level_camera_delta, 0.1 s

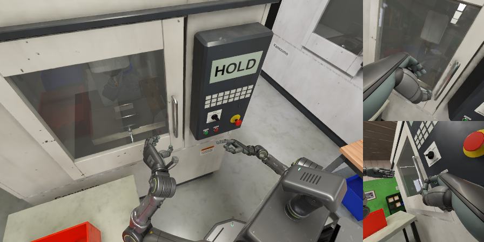R 255 997 630, -88 22 -43, -47 -59 66, 0, tips 39 93 113, 34 131 145, 6 48 76, -12 45 70, -26 45 65. L -83 734 518, 33 50 80, 85 22 -48, 54, tips 18 -20 148, 25 -91 149, 5 -92 149, -15 -92 145, -33 -95 130. Camera 2023, 0 74 67, 100 0 0

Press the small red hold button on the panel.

R492507516498521508500t500500500i500500500m500499501r500499500l500500500 L511501542503493492499t500501500i500500500m500500500r500500500l500500500
